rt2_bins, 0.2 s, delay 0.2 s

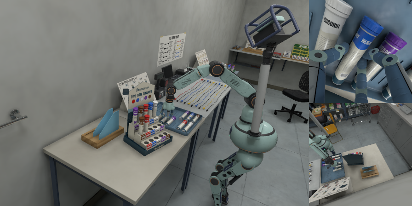R 523 279 27, 0 -2 -100, -100 1 0, 18, tips 0 -30 150, 7 7 147, -7 7 147. Base. Camera -80 1707 853, 41 -81 -41, -86 -49 11

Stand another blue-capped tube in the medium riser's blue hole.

0 127 130 143 126 127 131 248 128 118 131 130 135 132 125 135 131 128 128 128
